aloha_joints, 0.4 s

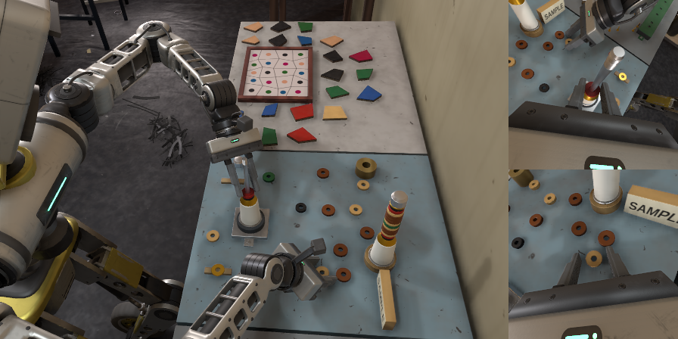R joints 76 18 -94 82 -128 41 39, 582 44 17, 54 45 -71, 64 -76 0, 47. L joints 81 74 -82 125 -80 47 -17, 414 162 132, 32 -63 -71, -89 -46 0, 27. Torso joints 335. Base. Camera 535 -427 848, -12 66 -74, 99 11 -5
[1.416, 1.298, -1.434, 2.185, -1.405, 0.819, -0.294, 0.25, 1.335, 0.322, -1.646, 1.423, -2.243, 0.709, 0.677, 0.42, 0.335, 0.000, 0.000, 0.000]

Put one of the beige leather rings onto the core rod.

[1.416, 1.298, -1.434, 2.186, -1.406, 0.818, -0.293, 0.44, 1.335, 0.323, -1.646, 1.423, -2.243, 0.709, 0.678, 0.00, 0.335, 0.000, 0.000, 0.000]
